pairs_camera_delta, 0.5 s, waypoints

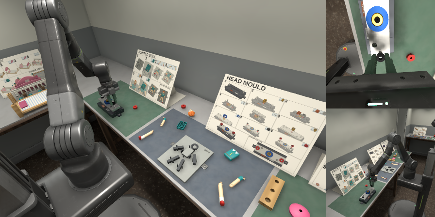R -306 -39 1087, 11 79 61, 72 -48 50, 20. Base. Camera 687, -11 -79 -60

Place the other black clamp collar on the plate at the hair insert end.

position x=+2 y=+9 z=+7 grip=-19
